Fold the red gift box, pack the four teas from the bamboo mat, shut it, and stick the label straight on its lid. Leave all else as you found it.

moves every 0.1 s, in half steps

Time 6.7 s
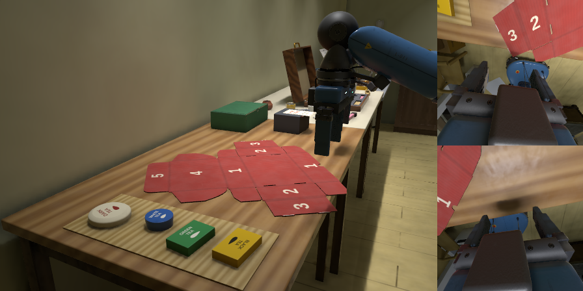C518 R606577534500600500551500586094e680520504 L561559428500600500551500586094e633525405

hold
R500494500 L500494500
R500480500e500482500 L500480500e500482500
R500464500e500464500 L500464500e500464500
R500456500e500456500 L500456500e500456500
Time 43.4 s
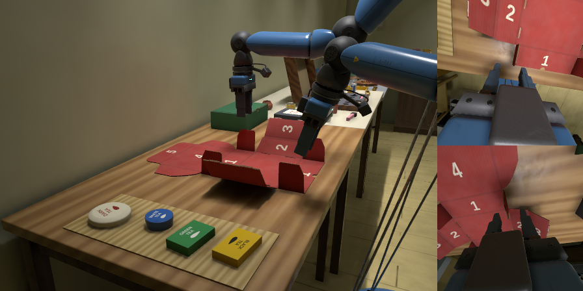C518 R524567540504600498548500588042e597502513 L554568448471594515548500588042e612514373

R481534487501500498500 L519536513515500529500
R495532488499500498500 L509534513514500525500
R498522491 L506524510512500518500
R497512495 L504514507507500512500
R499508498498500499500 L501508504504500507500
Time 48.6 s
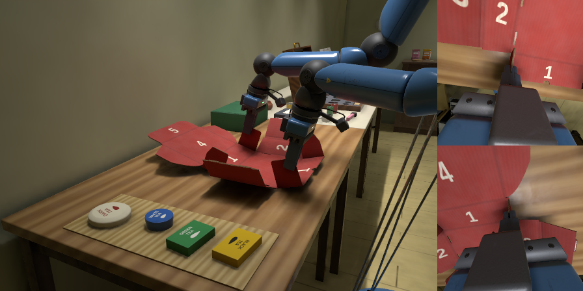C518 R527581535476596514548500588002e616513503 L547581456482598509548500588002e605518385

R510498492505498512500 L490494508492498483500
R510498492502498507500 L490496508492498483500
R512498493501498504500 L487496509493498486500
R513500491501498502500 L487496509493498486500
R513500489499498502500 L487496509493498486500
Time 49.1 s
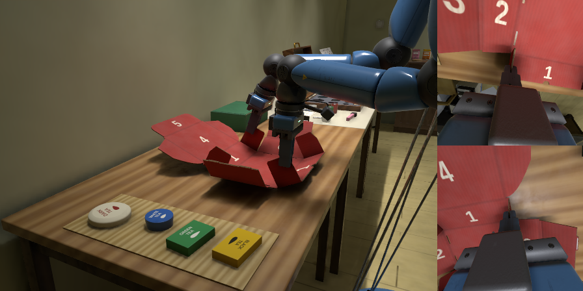C518 R530580534469593518549499587002e623516500 L544580457499600500549500587002e598520395

R514500487 L487498511493498486500
R514502487 L487498511493496486500
R517502484 L484500512493496486500
R522504481 L480502513491496481500
R527504478495496495505 L475504516489496478500
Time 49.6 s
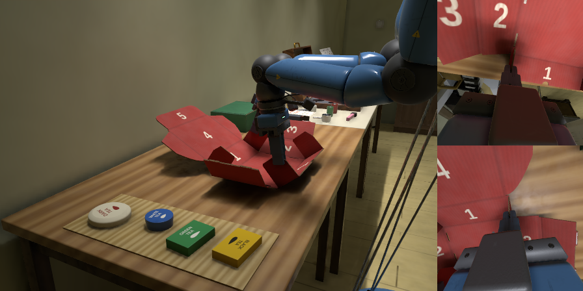C518 R534579532468593519550499587003e628517499 L541579459518598489549501587003e588519406

R531508477 L470508521493496486500
R534514474 L465512522
R538522473 L465518524503496503505
R540528474 L465522524503496505500
R538536475 L465526524
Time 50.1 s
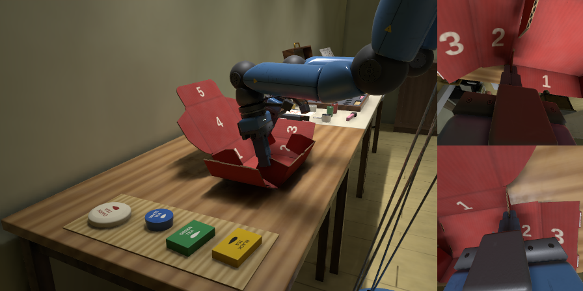C518 R542581527468593519550499587004e636519496 L533583463523596487549500587003e577516416

R533540478 L465530522
R528540481 L470532519
R521540483 L475530516501496504537
R514532487 L485520510
R506526493497496495500
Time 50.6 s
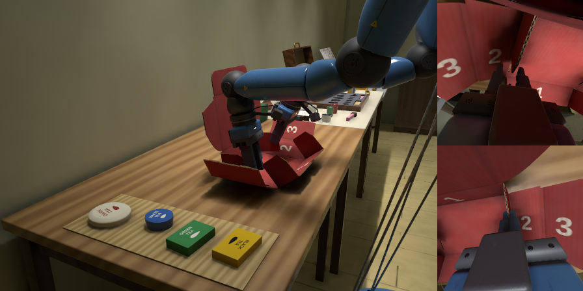C518 R548586524468593518549500587003e643520494 L527589467522597488548500588038e571514421

L495502503
L496494501501500502500
L502456499506500510500
L509420496508504515534
L514424493509520513500
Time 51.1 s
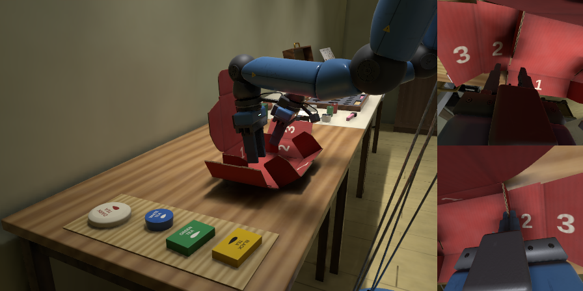C518 R548587524468593517548500588003e643520494 L528577466514599493551500586040e577516416

L515448492508538510500
L513476491507558506500
L513494491508572502500
L515500490506576500500
L515500490506578502500
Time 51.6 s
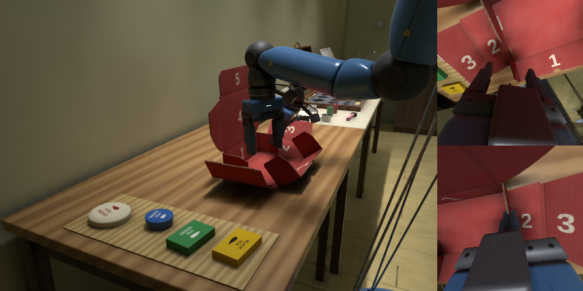C518 R548587524468593517548500588003e643520494 L533572463505600495591497541074e584518410

L515500492506578502500
L515502492506578502500
L515500492506578502500
L515500492506576502500
L512502493506566502500
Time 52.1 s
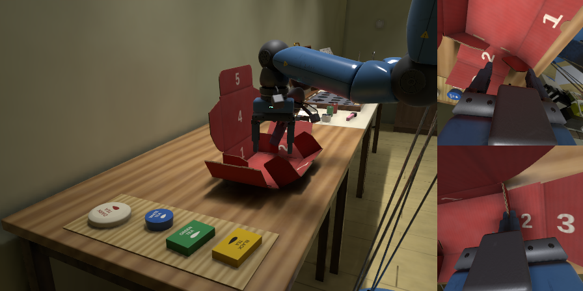C518 R548587524468593517548500588003e643520494 L537572460501600498595499470074e590519404

L507504496504554501500
L502506499502530501500
L498508501
hold
hold
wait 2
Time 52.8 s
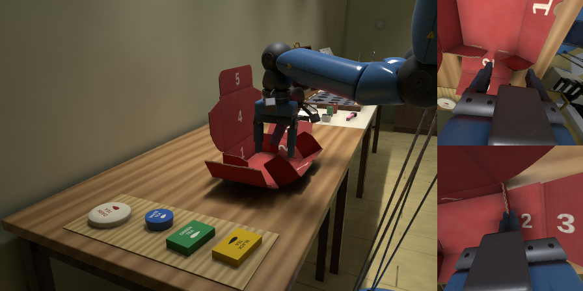C518 R548587524468593517548500588003e643520494 L538573460500600500588500453074e592520402

hold
L497502503
hold
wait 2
R500512500499500498490 L502514499500502500500
R502514501 L501528498500504500500
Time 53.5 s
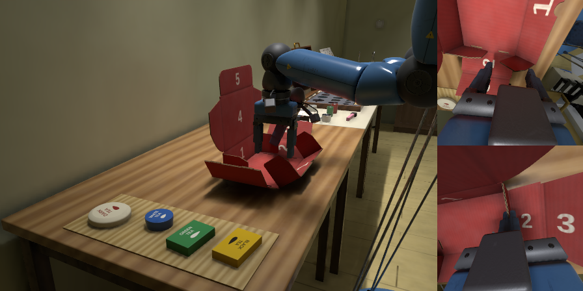C518 R548587524468593517548500588003e643520494 L538574460500600500588500452074e592520402

R502516499 L488522505
R504516499497500495500 L474508514
L468502518
L466504518
R502516499 L466508518
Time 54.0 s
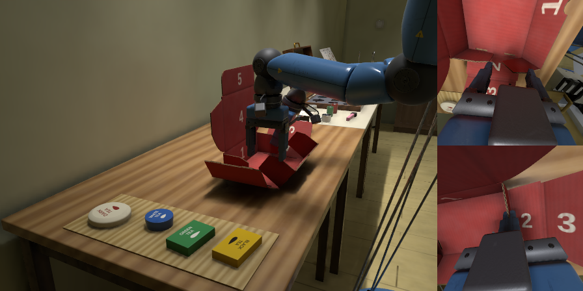C518 R548588523467593518548500588002e644520494 L532576463500600500587499451074e588519406

L468512518
L471516517
L471518515
L476522512
L481524509500500500488
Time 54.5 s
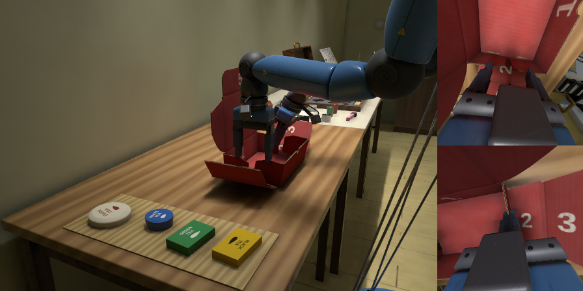C518 R548588523467593518548500588002e644520494 L525579467500600500587500451073e581518412

L489522503
R502514501498500493524 L498518499
L498518499
hold
hold
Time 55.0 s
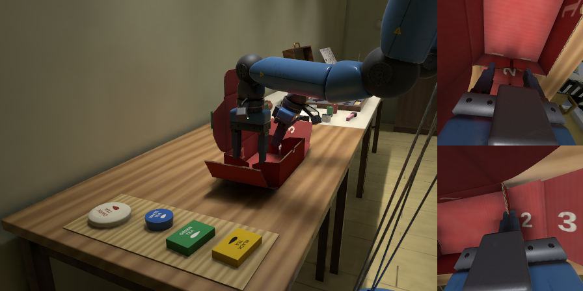C518 R549588523468593518548500588002e644520494 L523580468499600501587501451063e580517413

hold
hold
hold
hold
R500494500
